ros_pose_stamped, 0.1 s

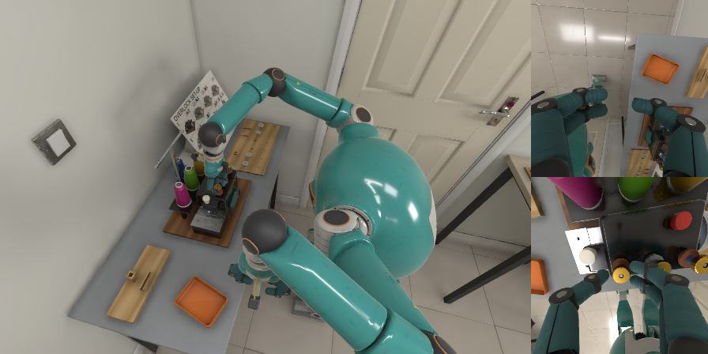R 493 92 184, 1 0 -100, -2 -100 0, 29, tips 0 -24 146, 12 22 147, -12 22 147. L 233 412 313, 1 0 -100, 100 8 1, 30, tips 0 24 129, 12 -23 131, -12 -23 131. Base. Camera 179 618 918, 17 -64 -75, -95 -30 4
right_pose: {position: {x: 0.4930, y: 0.0917, z: 0.1843}, orientation: {x: -1.000, y: 0.011, z: -0.007, w: 0.001}}
right_gripper: {position: 0.0287}
right_thumb: {thumb_x: 0.0000, thumb_y: -0.0235, thumb_z: 0.1457}
right_index: {index_x: 0.0115, index_y: 0.0223, index_z: 0.1468}
right_middle: {middle_x: -0.0115, middle_y: 0.0223, middle_z: 0.1468}
left_pose: {position: {x: 0.2333, y: 0.4116, z: 0.3130}, orientation: {x: 0.678, y: 0.735, z: 0.003, w: 0.003}}
left_gripper: {position: 0.0298}
left_thumb: {thumb_x: 0.0000, thumb_y: 0.0243, thumb_z: 0.1295}
left_index: {index_x: 0.0115, index_y: -0.0226, index_z: 0.1308}
left_middle: {middle_x: -0.0115, middle_y: -0.0226, middle_z: 0.1308}
base: {forward: 0.0000, left: 0.0000, turn_left: 0.000}

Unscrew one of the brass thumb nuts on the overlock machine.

right_pose: {position: {x: 0.4930, y: 0.0917, z: 0.1842}, orientation: {x: -1.000, y: 0.011, z: -0.007, w: 0.001}}
right_gripper: {position: 0.0216}
right_thumb: {thumb_x: 0.0000, thumb_y: -0.0185, thumb_z: 0.1457}
right_index: {index_x: 0.0115, index_y: 0.0173, index_z: 0.1468}
right_middle: {middle_x: -0.0115, middle_y: 0.0173, middle_z: 0.1468}
left_gripper: {position: 0.0296}
left_thumb: {thumb_x: 0.0000, thumb_y: 0.0241, thumb_z: 0.1294}
left_index: {index_x: 0.0115, index_y: -0.0225, index_z: 0.1309}
left_middle: {middle_x: -0.0115, middle_y: -0.0225, middle_z: 0.1309}
